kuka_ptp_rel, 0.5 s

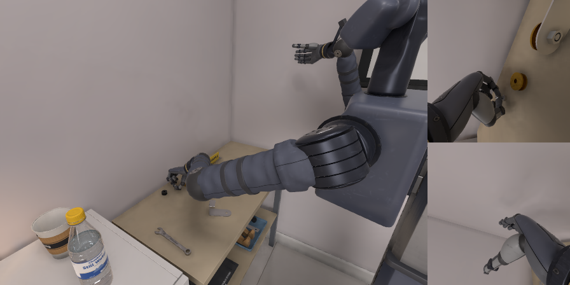R joints 56 61 2 128 37 -96 138, 495 -406 612, 95 30 6, 31 -91 -26, 96, tips 15 -12 123, 21 106 124, 4 106 125, -13 107 122, -28 104 102. L joints 60 19 -81 60 12 -67 52, 704 209 11, 10 49 -87, -99 1 -11, 0, tips 17 -35 106, 20 -54 108, 6 -44 68, -10 -40 60, -21 -40 55. Torso joints 699. Base. Camera -45 624 603, 68 -62 -39, -67 -74 -1

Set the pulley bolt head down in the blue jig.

L: PTP_REL {A1 0.38, A2 0.70, A3 0.34, A4 1.62, A5 0.36, A6 -1.09, A7 -0.46}
L: SET_index({index_x 0.2, index_y 1.2, index_z -0.8})
L: SET_little({little_x -0.4, little_y -1.0, little_z -1.0})
